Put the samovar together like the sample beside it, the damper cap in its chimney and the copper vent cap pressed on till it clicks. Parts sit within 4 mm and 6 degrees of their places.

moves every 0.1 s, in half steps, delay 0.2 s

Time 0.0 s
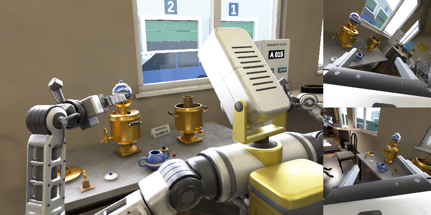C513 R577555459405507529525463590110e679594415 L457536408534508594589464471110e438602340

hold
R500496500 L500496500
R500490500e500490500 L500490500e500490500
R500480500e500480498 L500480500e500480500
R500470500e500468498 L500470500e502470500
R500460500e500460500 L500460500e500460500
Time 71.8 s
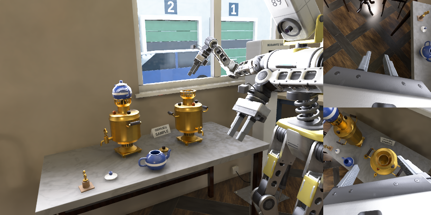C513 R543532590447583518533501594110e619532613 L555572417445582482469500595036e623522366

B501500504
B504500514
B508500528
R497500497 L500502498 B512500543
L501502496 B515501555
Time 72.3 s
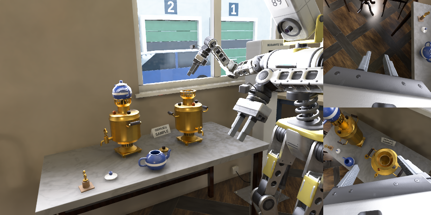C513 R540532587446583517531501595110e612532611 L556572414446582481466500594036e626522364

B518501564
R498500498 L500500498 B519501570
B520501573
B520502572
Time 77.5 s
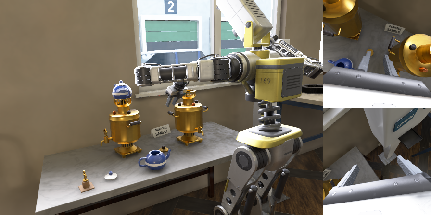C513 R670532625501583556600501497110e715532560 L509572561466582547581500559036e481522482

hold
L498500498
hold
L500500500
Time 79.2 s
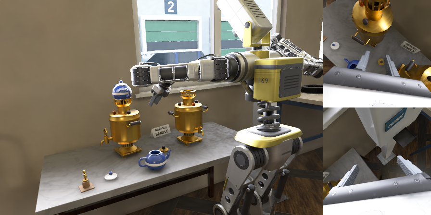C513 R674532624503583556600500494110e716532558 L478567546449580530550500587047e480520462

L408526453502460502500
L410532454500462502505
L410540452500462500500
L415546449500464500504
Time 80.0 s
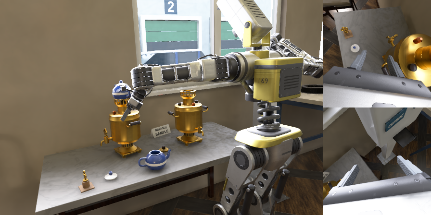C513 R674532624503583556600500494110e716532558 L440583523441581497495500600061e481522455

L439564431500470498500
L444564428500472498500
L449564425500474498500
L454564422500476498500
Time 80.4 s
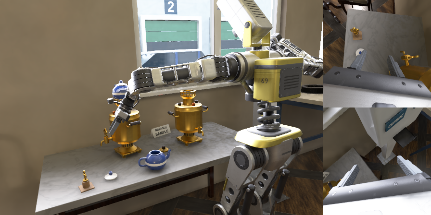C513 R674532624503583556600500494110e716532558 L426596509445582484471500596061e481525456

L459562417500476498500
L465560417500478498500e502510502
L470552424502482498500e502506502
L477540436502486498500
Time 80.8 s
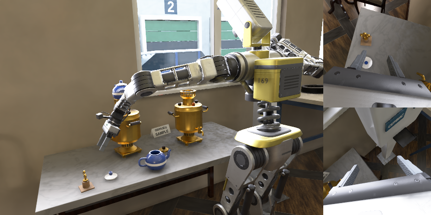C513 R674532624503583556600500494110e716532558 L416610491450583474454500589061e481528456

L485528456500490498500
L493518474
L497508487500498500500
L498504491
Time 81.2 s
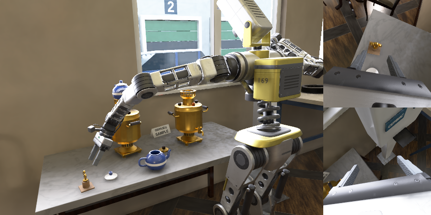C513 R674532624503583556600500494110e716532558 L412618479454584470446500584061e481530457

hold
L500500500
hold
hold
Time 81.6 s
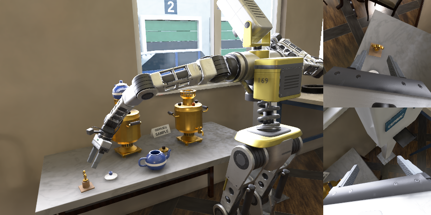C513 R674532624503583556600500494110e716532558 L412619477454584470445500584061e481530457

hold
L484518490
L469536481
L466546478
L471544481
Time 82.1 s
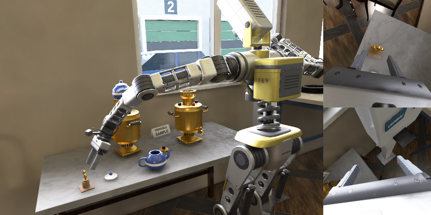C513 R674532624503583556600500494110e716532558 L409623475454584470445500584061e481533460

L481532485
L488520491
L493510496
hold
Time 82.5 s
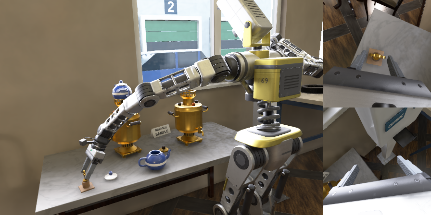C513 R674532624503583556600500494110e716532558 L404630472454584470445500584061e483541467

hold
L502500500500500500460
L500500500500500500460
L500500500500500500460
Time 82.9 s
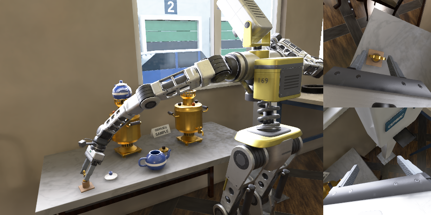C513 R674532624503583556600500494110e716532558 L404631472454584470445500584049e483542467

L500500500500500500490
L500496500500500500490
L500480500500500500490
L500462500
L500452498
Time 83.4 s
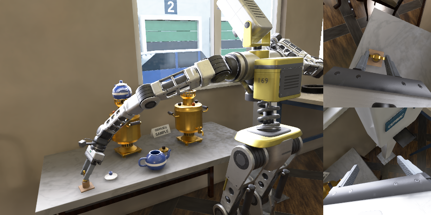C513 R674532624503583556600500494110e716532558 L404630472454584470445500584045e483540466

L500454500
L498466500
L500478500
hold
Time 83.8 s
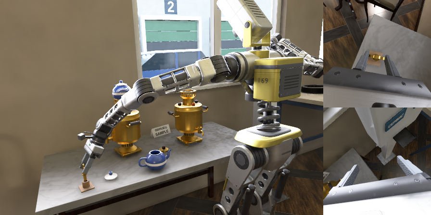C513 R674532624503583556600500494110e716532558 L404621472454584470445500584045e481533460

hold
L500500500
hold
L503500503500502500500
L518500520500506500500
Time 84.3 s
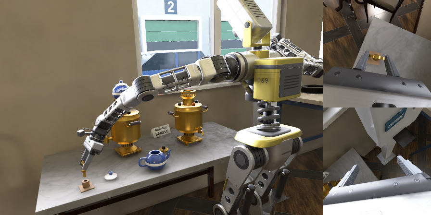C513 R674532624503583556600500494110e716532558 L404619472454584470445500584045e481533459

L536500543500510500500
L556498563500514500500
L571496575500518498500
L581494579500520500500
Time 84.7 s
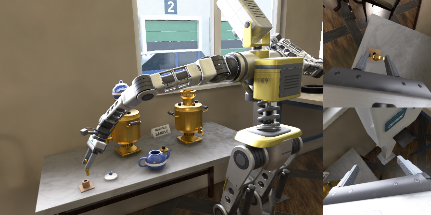C513 R674532624503583556600500494110e716532558 L409619478452584473450500587045e481530457

L583494578500522500500
L584492574500522500500
L587488570500524498500
L589486569500526498500e496490507
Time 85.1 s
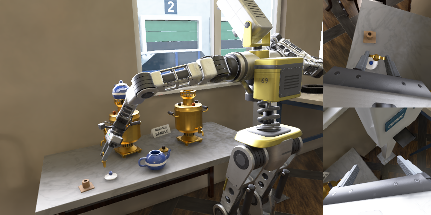C513 R674532624503583556600500494110e716532558 L426617496449584480464500593045e482529455

L590486565500526500500e497496512
L593484563500528500500e498500510
L596484556498528498500
L596480556500530498500
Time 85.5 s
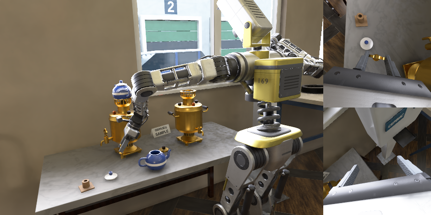C513 R674532624503583556600500494110e716532558 L445614511446584491483500598045e481528457

L599478553500530500500
L600478549500532500500
L600476549500534500500
L600476547500534500500e498506538
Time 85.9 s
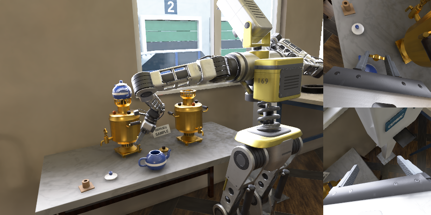C513 R674532624503583556600500494110e716532558 L467610523445584503505500600045e481529460

L603478543500534500500e498508545
L603476543500534500500e498510547
L604478541500536498500e502512554
L605478544500536498500
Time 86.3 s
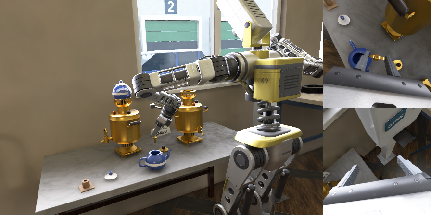C513 R674532624503583556600500494110e716532558 L489605533448584517531500595045e480531470

L605480542500536500500
L605480544500538500500
L605482544500538500500e521514582
L607484546500538500500e527510590
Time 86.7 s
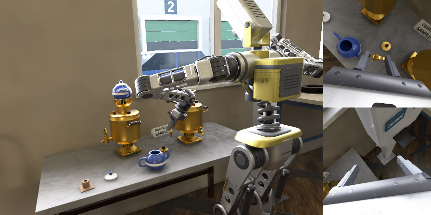C513 R674532624503583556600500494110e716532558 L511600542455584530555500583045e482535484

L606486548500538500500e536510590
L606488550500538498500e539512582
L601490551500536498500e544508579
L588494546500532500500
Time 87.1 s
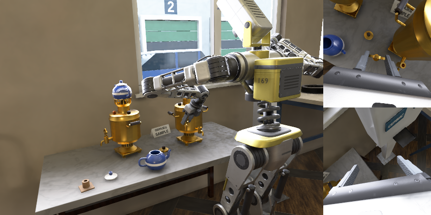C513 R674532624503583556600500494110e716532558 L534596553465584542577500564045e489538504

L571496538500526500500
L547498527500518500500
L525498516500510498500
L513500507500506498500
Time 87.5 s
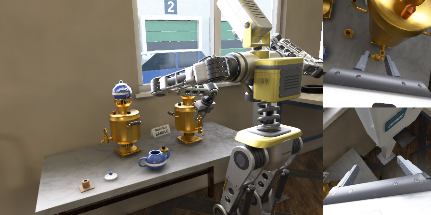C513 R674532624503583556600500494110e716532558 L552595562475584548589500546045e497539516

L505500503
hold
hold
L500500500
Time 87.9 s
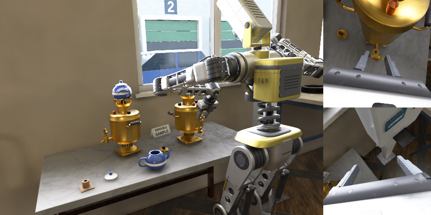C513 R674532624503583556600500494110e716532558 L554595564477584549591499542045e498539517

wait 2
L492506517502500502500
L484512533
L486518528
L493518515
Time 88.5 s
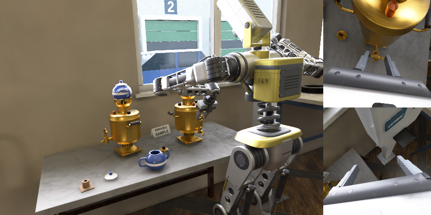C513 R674532624503583556600500494110e716532558 L553597568476584550591500542045e498539517

L497516505
L500514502
hold
hold
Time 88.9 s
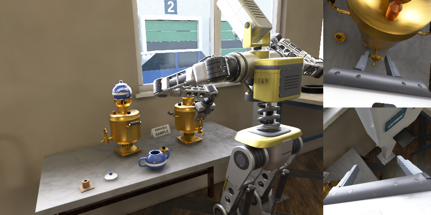C513 R674532624503583556600500494110e716532558 L551600570477584550591500542045e498541516

hold
L500514500e503500503
L500528500
L500528500
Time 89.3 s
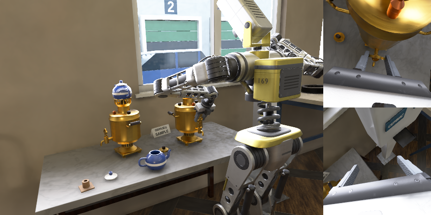C513 R674532624503583556600500494110e716532558 L551602570476583550590500543045e499541516

L500520500
L500510498
hold
hold
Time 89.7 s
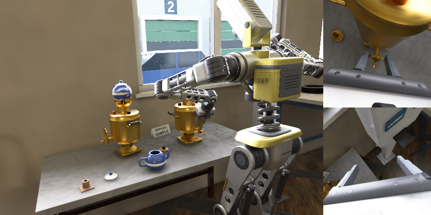C513 R674532624503583556600500494110e716532558 L551606570476583550591500542045e499543516

L500502500500500500517
hold
hold
hold
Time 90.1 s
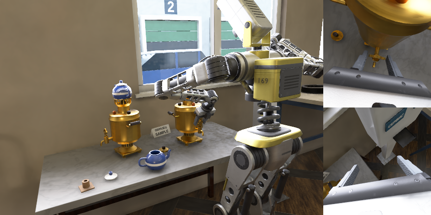C513 R674532624503583556600500494110e716532558 L551606569476583550591500542062e499543516

L503484495
L508460483
L512442474
L515432470
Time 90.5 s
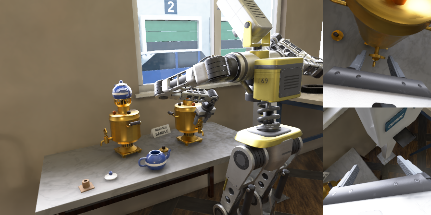C513 R674532624503583556600500494110e716532558 L552602568477583550591500542062e499542516

L512440474e498472510
L508460481
L504478491
L503490497
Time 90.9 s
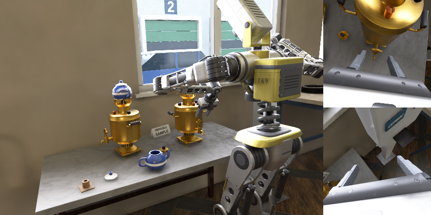C513 R674532624503583556600500494110e716532558 L555590562477583550591500542062e498537518

L500496498
hold
hold
L500500500
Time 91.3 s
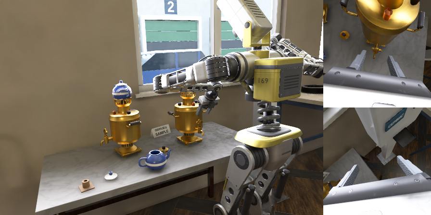C513 R674532624503583556600500494110e716532558 L555589562476583550591500542062e498536518

hold
L486502499498500500500
L462506496494502499500
L435512490493506496496
L413518485491508496500
L404526481489508495489
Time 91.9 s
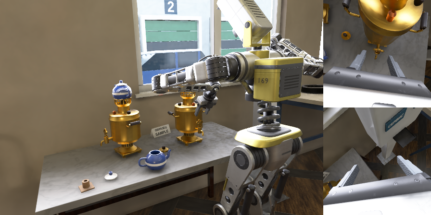C513 R674532624503583556600500494110e716532558 L550590561478585548591501541062e492534510

L402534478487506495500e453476399
L408546480489504495493e468484413
L415558485491502496500e482496433
L422568493e490506451
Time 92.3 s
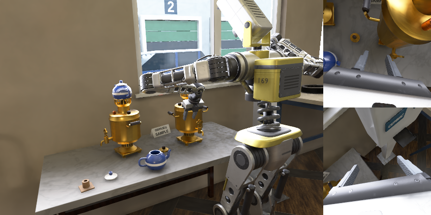C513 R674532624503583556600501494110e716532558 L529596557483589542593500537042e482530489

L424574502496498499500
L426576508
L430576513498498500500
L437570515500496500500
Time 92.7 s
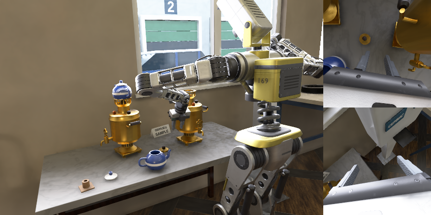C513 R674532624503583556600500494110e716532558 L512611556485591538593500537042e481533481

L448558513
L463542510500498500500
L476524507
L489512504e502500509
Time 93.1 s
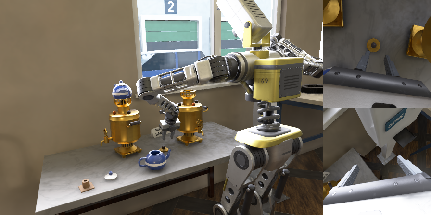C513 R674532624503583556600500494110e716532558 L499625558484592537592500538042e482537483

L495506503e501498506
L496502501e500498502
L498502500
hold
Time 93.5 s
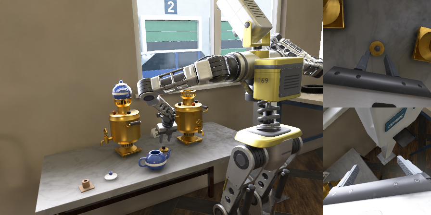C513 R674532624503583556600500494110e716532558 L497628559484592537592500539042e482537484

hold
hold
L498520508
L494542517
L493550523502500500500
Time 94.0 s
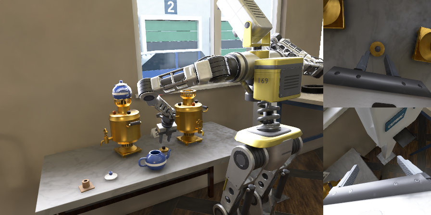C513 R674532624503583556600500494110e716532558 L497628559484592537592500539042e483538485

L493546521
L495534515
L496522509
hold
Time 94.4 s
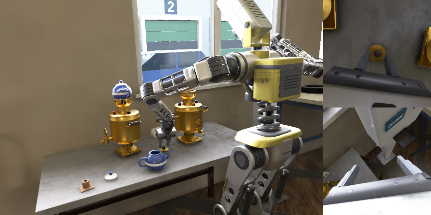C513 R674532624503583556600500494110e716532558 L495639563484591537592500539042e486544490

hold
L500500500
L500500500500500500460
L500500500500500500460
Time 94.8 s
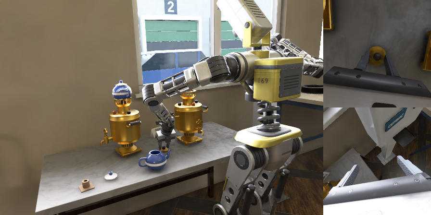C513 R674532624503583556600500494110e716532558 L495641564484591538592500539042e486545491

L500500500500500500466
hold
L500490500
L500472500
L500458500e488472491
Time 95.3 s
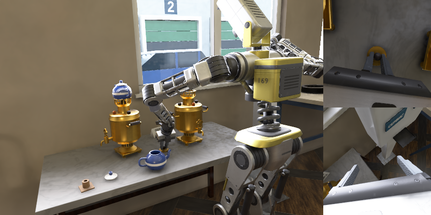C513 R674532624503583556600500494110e716532558 L495641564484591538592500539020e486544490

L500456500e488470491
L500462500e491478494
L500474500
L498486500
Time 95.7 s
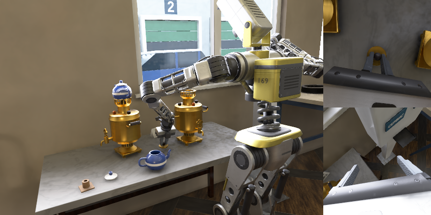C513 R674532624503583556600500494110e716532558 L495632564484591538592500539020e484539488

hold
hold
hold
L505476497
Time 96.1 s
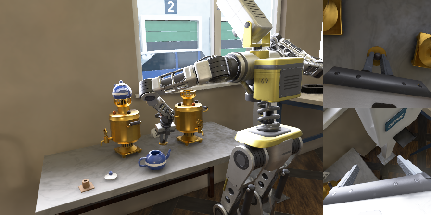C513 R674532624503583556600500494110e716532558 L495629564484591538592500539020e484538488

L510448494500498500500
L514422493500496500500
L518408494
L520400494500498500500e488454479
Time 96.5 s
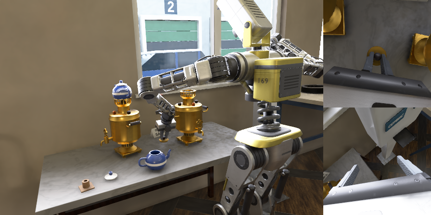C513 R674532624503583556600500494110e716532558 L497620563484591538592500540020e482534484

L522398495500496500500e491452486
L525398497
L528400502500498500500
L529402506500496500500
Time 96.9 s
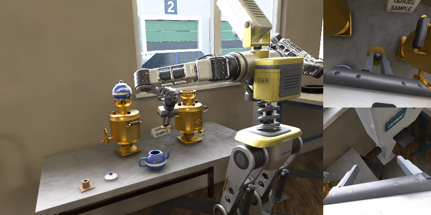C513 R674532624503583556600500494110e716532558 L501597562483591538591500542020e480524481

L531402509
L536404512498496500500
L539406517e508458537
L544408524500498500500e512456546
